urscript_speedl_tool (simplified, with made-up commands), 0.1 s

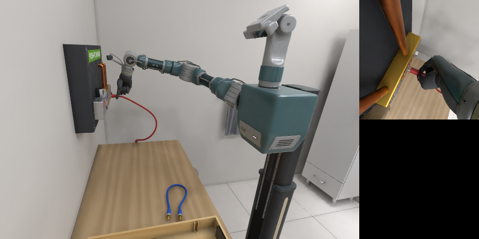R -331 266 1038, -21 86 -47, -23 42 88, 0, tips 14 53 118, 16 60 124, 6 44 63, -10 42 57, -22 41 52. Base. Camera 635, 2 34 94, 100 -6 0

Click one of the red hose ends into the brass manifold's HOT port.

speedl(in_tool([-0.004, 0.004, -0.003, 0.00, 0.00, 0.00]), a=5)
rq_move(224)
set_thumb([-0.007, -0.103, 0.014])
set_index([-0.009, 0.119, 0.021])
set_middle([0.000, -0.020, 0.020])
set_ring([0.001, -0.009, 0.020])
set_little([-0.011, 0.009, -0.013])
set_base([0.000, 0.000, 0.00])
